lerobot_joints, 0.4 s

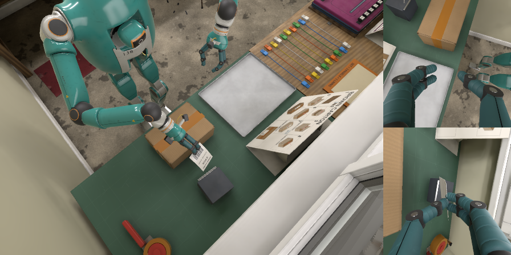R joints 63 37 -35 86 37 -66 33, 685 -136 212, 71 20 -67, 66 14 74, 0, tips 0 -6 144, 12 5 146, -12 6 145. L joints 66 69 -41 110 99 -77 67, 460 168 255, 12 -45 -88, -97 -25 -1, 40, tips 0 29 145, 12 -28 146, -12 -28 147. Torso joints 478. Base. Camera 886 -311 1096, -29 24 -93, 68 73 -2
{"right_j1.pos": 62.7, "right_j2.pos": 37.4, "right_j3.pos": -35.2, "right_j4.pos": 85.8, "right_j5.pos": 37.3, "right_j6.pos": -66.4, "right_j7.pos": 32.6, "right_grip.pos": 0, "right_thumb_x.pos": 0.0, "right_thumb_y.pos": -5.8, "right_thumb_z.pos": 143.9, "right_index_x.pos": 11.5, "right_index_y.pos": 5.4, "right_index_z.pos": 145.9, "right_middle_x.pos": -11.5, "right_middle_y.pos": 5.7, "right_middle_z.pos": 145.1, "left_j1.pos": 66.1, "left_j2.pos": 68.9, "left_j3.pos": -41.3, "left_j4.pos": 109.9, "left_j5.pos": 98.8, "left_j6.pos": -76.9, "left_j7.pos": 67.3, "left_grip.pos": 32, "left_thumb_x.pos": 0.0, "left_thumb_y.pos": 29.1, "left_thumb_z.pos": 145.4, "left_index_x.pos": 11.5, "left_index_y.pos": -27.6, "left_index_z.pos": 146.3, "left_middle_x.pos": -11.5, "left_middle_y.pos": -28.1, "left_middle_z.pos": 146.8, "t1.pos": 477.9, "forward.pos": 0.0, "left.pos": 0.0, "turn_left.pos": 0.0}

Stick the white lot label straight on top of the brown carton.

{"right_j1.pos": 54.2, "right_j2.pos": 48.6, "right_j3.pos": -30.9, "right_j4.pos": 94.9, "right_j5.pos": 68.7, "right_j6.pos": -56.5, "right_j7.pos": -1.9, "right_grip.pos": 0, "right_thumb_x.pos": 0.0, "right_thumb_y.pos": 18.2, "right_thumb_z.pos": 128.9, "right_index_x.pos": 11.5, "right_index_y.pos": -15.5, "right_index_z.pos": 134.8, "right_middle_x.pos": -11.5, "right_middle_y.pos": -14.3, "right_middle_z.pos": 134.1, "left_j1.pos": 67.4, "left_j2.pos": 63.4, "left_j3.pos": -43.5, "left_j4.pos": 108.2, "left_j5.pos": 95.3, "left_j6.pos": -75.8, "left_j7.pos": 66.7, "left_grip.pos": 32, "left_thumb_x.pos": 0.0, "left_thumb_y.pos": 29.4, "left_thumb_z.pos": 145.1, "left_index_x.pos": 11.5, "left_index_y.pos": -27.9, "left_index_z.pos": 146.4, "left_middle_x.pos": -11.5, "left_middle_y.pos": -28.2, "left_middle_z.pos": 146.7, "t1.pos": 477.9, "forward.pos": 0.2, "left.pos": 0.1, "turn_left.pos": 0.0}
